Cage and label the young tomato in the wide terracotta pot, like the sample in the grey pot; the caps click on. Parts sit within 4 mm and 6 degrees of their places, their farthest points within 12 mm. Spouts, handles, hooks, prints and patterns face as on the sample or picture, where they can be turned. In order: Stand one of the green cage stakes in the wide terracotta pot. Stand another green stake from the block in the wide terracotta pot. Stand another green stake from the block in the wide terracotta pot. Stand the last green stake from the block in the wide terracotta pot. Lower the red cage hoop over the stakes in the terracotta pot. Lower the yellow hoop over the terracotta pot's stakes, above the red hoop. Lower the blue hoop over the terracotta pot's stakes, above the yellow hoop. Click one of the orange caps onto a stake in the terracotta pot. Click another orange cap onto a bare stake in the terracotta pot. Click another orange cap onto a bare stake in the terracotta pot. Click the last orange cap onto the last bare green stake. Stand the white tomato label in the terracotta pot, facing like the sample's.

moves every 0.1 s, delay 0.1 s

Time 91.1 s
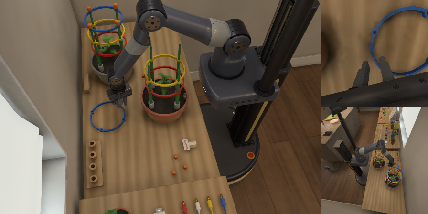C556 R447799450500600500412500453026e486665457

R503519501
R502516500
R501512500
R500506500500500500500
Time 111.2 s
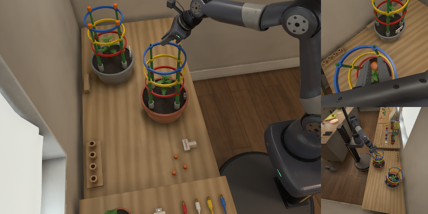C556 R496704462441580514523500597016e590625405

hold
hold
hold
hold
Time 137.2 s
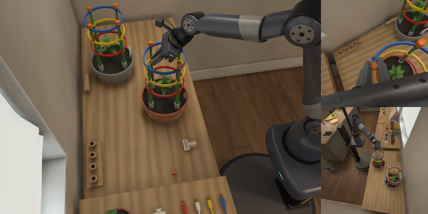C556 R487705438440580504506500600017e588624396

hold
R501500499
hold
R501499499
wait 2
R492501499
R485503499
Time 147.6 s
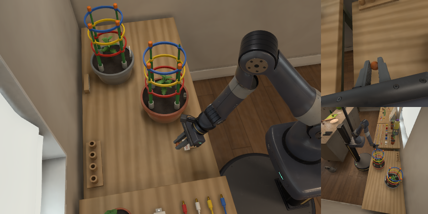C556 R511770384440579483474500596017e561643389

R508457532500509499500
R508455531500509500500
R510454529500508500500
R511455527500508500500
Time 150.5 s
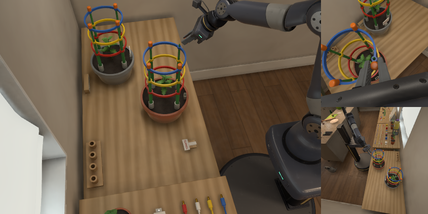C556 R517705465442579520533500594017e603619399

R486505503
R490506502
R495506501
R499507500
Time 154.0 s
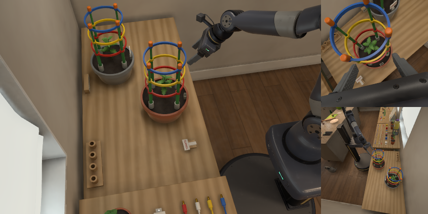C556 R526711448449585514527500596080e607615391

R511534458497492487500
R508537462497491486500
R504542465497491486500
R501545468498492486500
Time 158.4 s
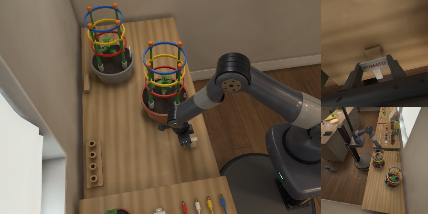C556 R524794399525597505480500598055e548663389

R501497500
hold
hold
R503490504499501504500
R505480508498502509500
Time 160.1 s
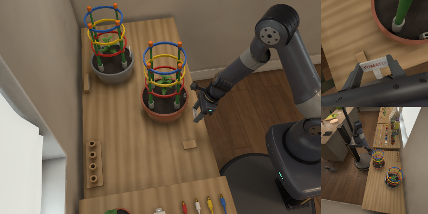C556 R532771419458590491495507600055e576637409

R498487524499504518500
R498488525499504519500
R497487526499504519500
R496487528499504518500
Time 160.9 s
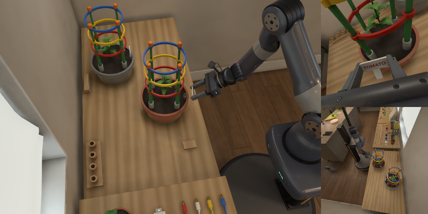C556 R528761442418556495502512599055e588644428

R494495517500502508500
R497497508
hold
hold
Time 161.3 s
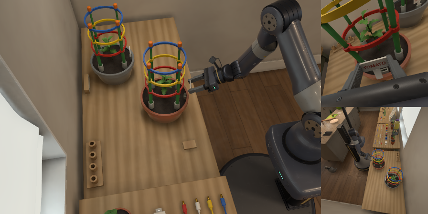C556 R525759449412548497503512599055e589649433

hold
hold
R500500499
R500500498
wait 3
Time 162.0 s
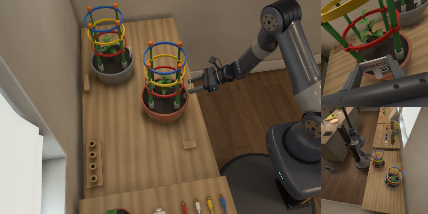C556 R525759448412548497503512599055e589649433

R494504502
R487508504
R484510505
R485510505
R490509504
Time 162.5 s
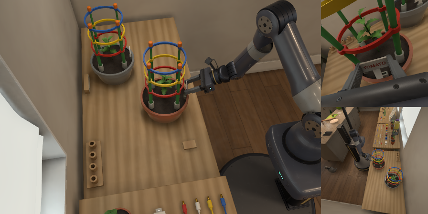C556 R521762450413548497503512599055e585652434

R495508502
R498505501
R499502501
R499501501
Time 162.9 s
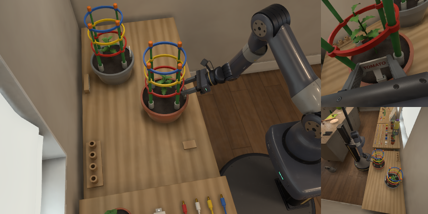C556 R518766451412548497503512599055e583656435

R500501501500500501500
R500501500501500504500
R501500499503500506500
R502500498505501508500
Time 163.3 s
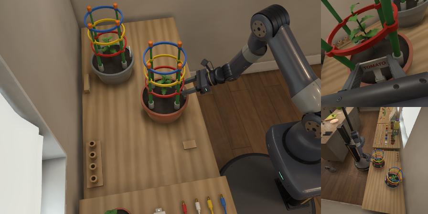C556 R518766452411545498503511599055e583658436

R503501498505501509500
R503502498505501509500
R504502497505500509500
R503502497505500508500
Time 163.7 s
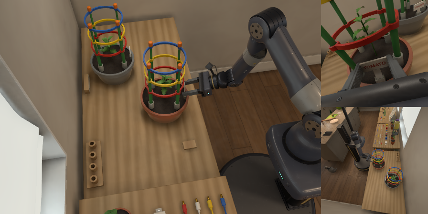C556 R519766451406535501504505600055e583662439

R503503498504500506500
R502502498502500504500
hold
hold
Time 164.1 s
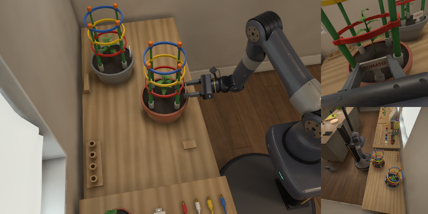C556 R520767450403526503503500600055e582668442

R500505499
R500509499
R500510499
R500509499
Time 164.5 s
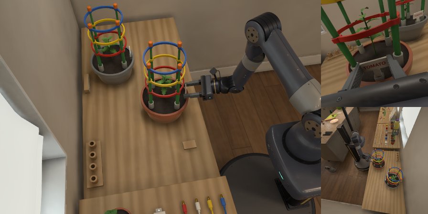C556 R520768450403525503503500600055e582669442

R500506499
hold
hold
R500501499
R500500499500500499511
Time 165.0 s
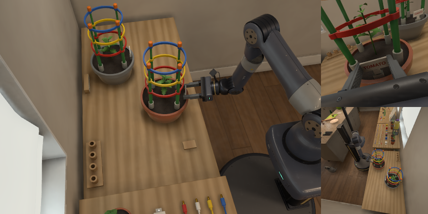C556 R520770450403525503503500600055e582671443

hold
hold
hold
R502499500500500500508
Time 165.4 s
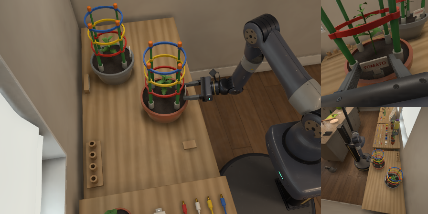C556 R520770450403526503503500600066e582671443

R513498499
R525496498
R533489498
R537482498
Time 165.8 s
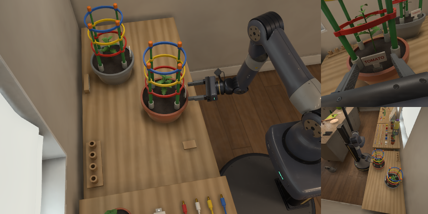C556 R527769450403526503503501600074e585670444

R534472499501500500500
R530466499
R523469498
R517477498
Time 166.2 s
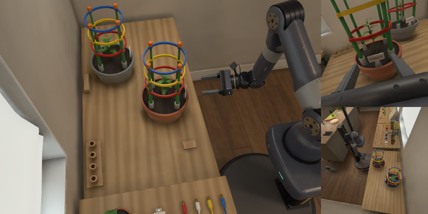C556 R541757450403526504504500600074e599659445

R508488499
hold
R500500499
R500500499
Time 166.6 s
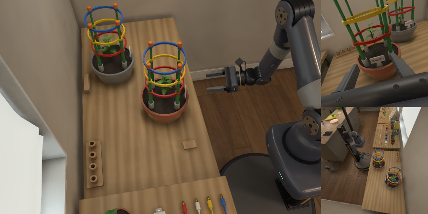C556 R544752450403526503504500600074e603653443

hold
hold
hold
hold
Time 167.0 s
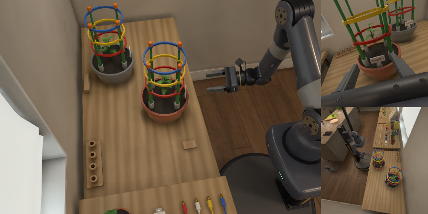C556 R545752449403526503503500600074e603653443

hold
hold
hold
hold
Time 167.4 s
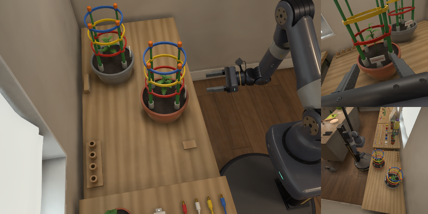C556 R545752449403526503503500600074e603653443

done
